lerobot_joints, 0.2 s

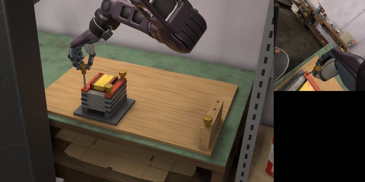R joints 25 36 -57 106 67 -62 -48, 341 -30 185, 0 1 -100, -10 100 1, 17, tips 13 24 104, 18 52 105, 3 55 105, -11 48 102, -23 49 91. Torso joints 908. Base. Camera -607 -414 700, 84 19 -51, 23 -97 1
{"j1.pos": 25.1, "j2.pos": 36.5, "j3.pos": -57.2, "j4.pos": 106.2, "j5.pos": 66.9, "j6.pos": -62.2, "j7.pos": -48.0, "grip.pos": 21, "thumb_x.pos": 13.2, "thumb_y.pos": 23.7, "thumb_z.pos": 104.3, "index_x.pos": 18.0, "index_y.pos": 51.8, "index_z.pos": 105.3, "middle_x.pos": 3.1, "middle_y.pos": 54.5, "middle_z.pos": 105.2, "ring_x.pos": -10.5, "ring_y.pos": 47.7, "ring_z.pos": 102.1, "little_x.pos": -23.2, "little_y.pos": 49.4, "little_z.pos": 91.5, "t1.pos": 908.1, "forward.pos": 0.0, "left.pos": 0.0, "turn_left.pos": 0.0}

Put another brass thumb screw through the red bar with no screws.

{"j1.pos": 24.7, "j2.pos": 36.2, "j3.pos": -57.3, "j4.pos": 105.2, "j5.pos": 66.9, "j6.pos": -61.6, "j7.pos": -48.8, "grip.pos": 3, "thumb_x.pos": 14.0, "thumb_y.pos": 35.4, "thumb_z.pos": 100.9, "index_x.pos": 17.3, "index_y.pos": 45.1, "index_z.pos": 103.3, "middle_x.pos": 3.6, "middle_y.pos": 48.8, "middle_z.pos": 103.2, "ring_x.pos": -10.5, "ring_y.pos": 48.5, "ring_z.pos": 102.1, "little_x.pos": -23.4, "little_y.pos": 50.2, "little_z.pos": 91.5, "t1.pos": 908.2, "forward.pos": 0.0, "left.pos": 0.1, "turn_left.pos": 0.0}
